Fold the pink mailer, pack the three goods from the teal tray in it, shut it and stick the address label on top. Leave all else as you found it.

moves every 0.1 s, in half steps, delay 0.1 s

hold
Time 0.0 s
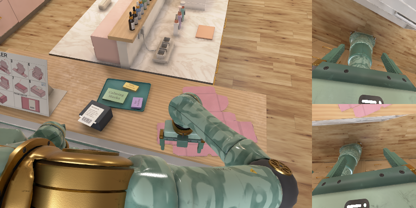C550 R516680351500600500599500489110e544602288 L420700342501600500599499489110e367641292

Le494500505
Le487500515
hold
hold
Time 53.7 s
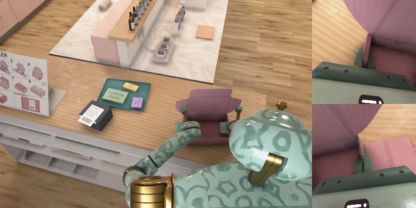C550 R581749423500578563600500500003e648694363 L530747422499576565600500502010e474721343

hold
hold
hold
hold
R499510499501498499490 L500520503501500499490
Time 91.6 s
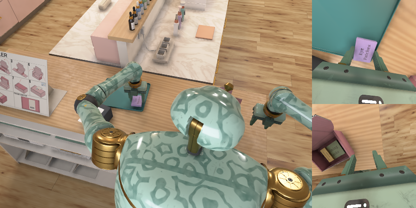C550 R604714399497598519596508473050e651667331 L470742460501600501599499488054e425684402

L531442439499498501500
L547462409499496501500
L556474392497496500500
L563478388497496500500
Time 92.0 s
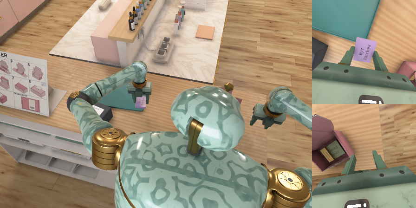C550 R604714399497598519596508473050e651667331 L480731442500600501599500490054e419678401

L573484393497496500500
L584486402497496500500
L596490413499496499500
L607492424499496499500e582506539
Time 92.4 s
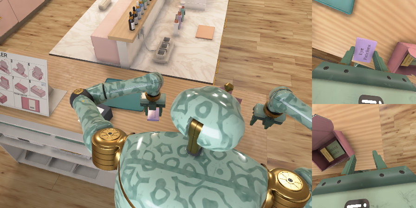C550 R604714399497598519596508473050e651667331 L498728420500600501600500493054e426677406

L616494440499496499500e603508539
L621498455499496499500e616504535
L626498469499496499500e625502527
L627498485499496499500e625502516
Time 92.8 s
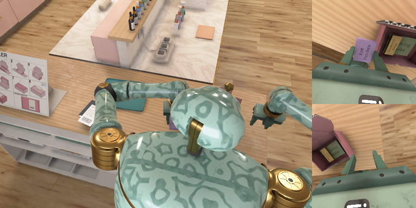C550 R604714399497598519596508473050e650667331 L524727410499600500600501496054e452678413

L627498500500496497500e624500503
L630498515503496497500e625500492
L623498526503496497500e618500482
L612498531500496497500e606500474
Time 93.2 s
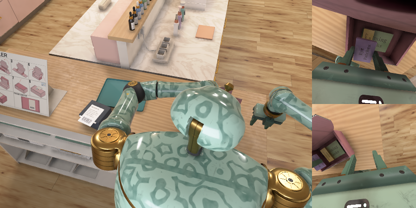C550 R604714399497598519596508473050e650667331 L549727411499600500600501499054e473677413

L585498528
L557498518
L531498510503498497500
hold
